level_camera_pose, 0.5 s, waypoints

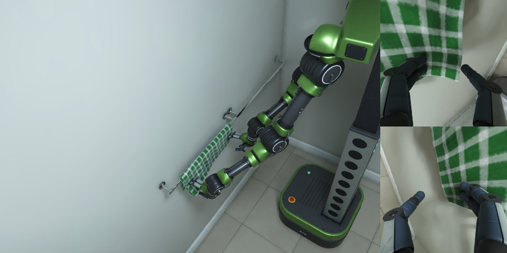R 5 1433 1119, -72 59 36, -43 -79 44, 69, tips 0 -47 147, 12 40 149, -12 39 149. L -221 1432 840, -65 55 52, 43 83 -35, 68, tips 0 44 147, 12 -41 148, -12 -41 149. Camera 2309, -13 74 66, 98 18 0
R501858530428559536457421544069t500500500i500500500m500500500 L445858460435555552543583465068t500500500i500500500m500500500

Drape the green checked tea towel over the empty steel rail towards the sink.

R501858530428559536457421544092t500493499i500515498m500515498 L445858460435555552543583465092t500511498i500487498m500486498
